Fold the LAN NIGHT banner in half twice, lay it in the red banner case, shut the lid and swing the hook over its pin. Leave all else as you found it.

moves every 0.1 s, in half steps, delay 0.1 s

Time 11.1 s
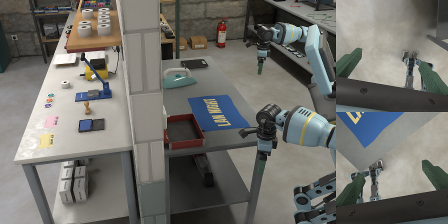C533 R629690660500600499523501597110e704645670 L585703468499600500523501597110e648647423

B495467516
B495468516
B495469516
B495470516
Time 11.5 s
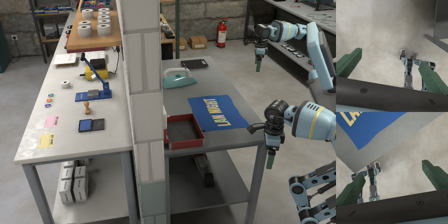C533 R628690669500600499518501598110e703645683 L594703475499600499518501598110e659647433

B495470516
B495471515
B496471514
B496472514
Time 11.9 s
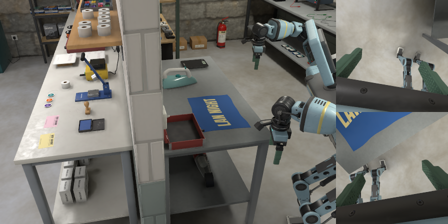C533 R627690677500600499513501599110e701645694 L602703482499600499513501599110e669647443

B496473514
B496474514
B496475513
B496476512
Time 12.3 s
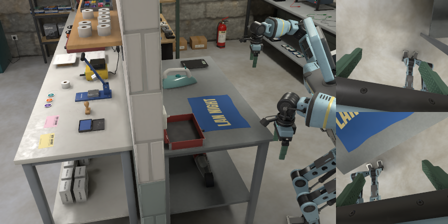C533 R625690684500600499509501600110e698645705 L608703488499600499509501600110e677647452

B496476512
B496477512
B496478511
B496479511
